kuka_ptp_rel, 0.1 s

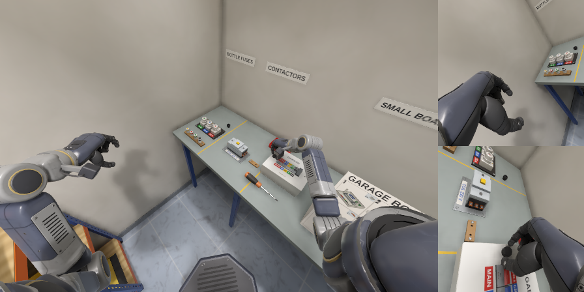R joints 56 36 -44 74 39 -64 -24, 563 -385 101, 3 -1 -100, 99 15 3, 13, tips 14 27 125, 15 67 126, 6 43 73, -10 40 66, -22 39 60. L joints 50 31 -24 126 39 -94 -6, 467 283 347, 38 -6 -92, -91 14 -39, 32, tips 15 -15 124, 15 -78 126, 7 -44 74, -10 -40 66, -22 -39 59. Torso joints 685. Base. Camera 111 -12 725, 66 -10 -74, -15 -99 0

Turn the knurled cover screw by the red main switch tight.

R: PTP_REL {A1 -0.76, A2 3.10, A3 0.42, A4 -5.05, A5 7.27, A6 -2.90, A7 -11.22}
R: GRIP(13.6)
L: GRIP(31.2)
